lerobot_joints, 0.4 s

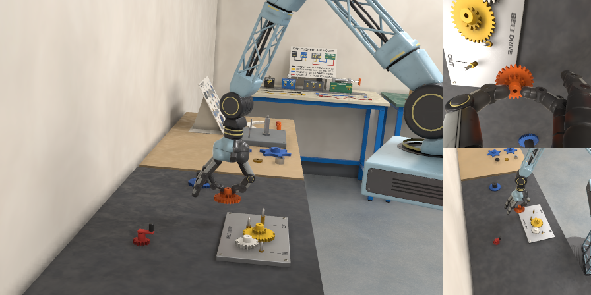R joints 4 40 2 119 -2 18 -27, 636 -22 971, 5 1 -100, 89 45 5, 18, tips 0 -25 157, 30 95 176, 0 16 159, -30 95 176. Torso joints 671. Base. Camera -71 1460 1521, 43 -87 -24, -89 -46 6
{"j1.pos": 4.1, "j2.pos": 40.5, "j3.pos": 2.0, "j4.pos": 118.6, "j5.pos": -2.2, "j6.pos": 18.0, "j7.pos": -27.3, "grip.pos": 12, "thumb_x.pos": 0.0, "thumb_y.pos": -25.3, "thumb_z.pos": 157.2, "index_x.pos": 30.3, "index_y.pos": 95.0, "index_z.pos": 176.4, "middle_x.pos": 0.0, "middle_y.pos": 16.1, "middle_z.pos": 159.3, "ring_x.pos": -30.3, "ring_y.pos": 95.0, "ring_z.pos": 176.5, "t1.pos": 670.6, "forward.pos": 0.0, "left.pos": 0.0, "turn_left.pos": 0.0}

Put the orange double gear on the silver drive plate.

{"j1.pos": 1.1, "j2.pos": 37.3, "j3.pos": 2.1, "j4.pos": 129.8, "j5.pos": -2.1, "j6.pos": 10.8, "j7.pos": -25.4, "grip.pos": 2, "thumb_x.pos": 0.0, "thumb_y.pos": -18.8, "thumb_z.pos": 154.2, "index_x.pos": 30.3, "index_y.pos": 94.9, "index_z.pos": 176.5, "middle_x.pos": 0.0, "middle_y.pos": 6.2, "middle_z.pos": 154.4, "ring_x.pos": -30.3, "ring_y.pos": 94.9, "ring_z.pos": 176.5, "t1.pos": 670.6, "forward.pos": -0.2, "left.pos": 0.0, "turn_left.pos": 0.0}
